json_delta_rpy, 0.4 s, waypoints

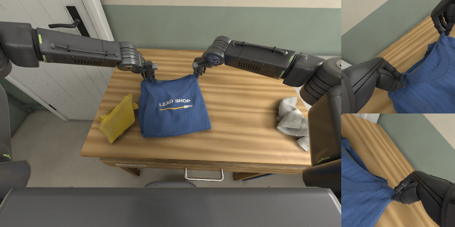R 625 -128 199, -2 -1 -100, 97 25 -2, 0, tips 13 32 106, 19 42 105, 4 40 106, -10 38 102, -23 40 92. L 581 84 214, -3 -16 -99, -99 11 1, 0, tips 13 -31 105, 18 -43 106, 3 -43 107, -11 -38 103, -24 -40 92. Base. Head 0 57. Camera 124 -1 637, 54 0 -84, 0 -100 0

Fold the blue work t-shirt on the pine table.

{"right": {"position": {"x": 12.0, "y": 4.0, "z": -8.0}, "rotation": {"roll": -1.6, "pitch": 6.8, "yaw": -0.1}, "thumb": {"thumb_x": 0.7, "thumb_y": 15.8, "thumb_z": -5.5}, "index": {"index_x": -2.0, "index_y": -8.8, "index_z": -3.7}, "middle": {"middle_x": 0.1, "middle_y": -5.2, "middle_z": -2.6}, "ring": {"ring_x": 0.0, "ring_y": 0.8, "ring_z": 0.0}, "little": {"little_x": 0.1, "little_y": 0.7, "little_z": 0.0}}, "left": {"position": {"x": 15.0, "y": 15.0, "z": -10.0}, "rotation": {"roll": -11.7, "pitch": 6.1, "yaw": 2.7}, "thumb": {"thumb_x": 0.9, "thumb_y": -15.1, "thumb_z": -5.2}, "index": {"index_x": -0.9, "index_y": 8.3, "index_z": -2.9}, "middle": {"middle_x": 0.8, "middle_y": 5.6, "middle_z": -2.9}, "ring": {"ring_x": 0.1, "ring_y": 0.4, "ring_z": -0.2}, "little": {"little_x": 0.1, "little_y": -0.7, "little_z": 0.0}}, "base": {"forward": 0.2, "left": 0.0, "turn_left": 0.0}}
